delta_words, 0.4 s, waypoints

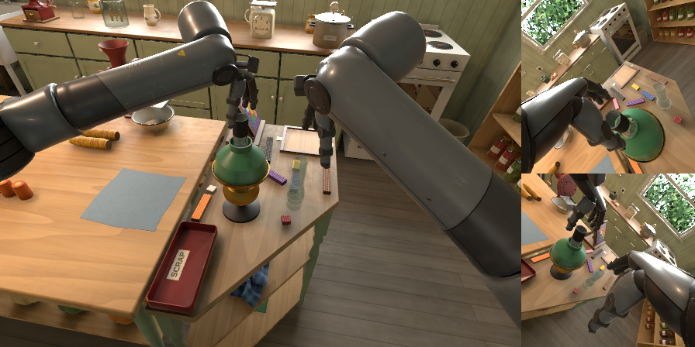R 118 300 446, -1 100 1, -7 -1 100, 96, tips 17 -13 122, 29 106 123, 6 107 125, -18 107 121. L -34 332 602, 0 100 -1, -37 -1 -93, 82, tips 17 3 124, 28 -94 125, 6 -96 125, -17 -96 121. Camera 663, 2 65 76, 100 -4 0

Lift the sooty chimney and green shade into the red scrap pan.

R right 0 L left 1 down 67 away 2 tipaway 0 close 14t499494500i499510500m500508500r500508500
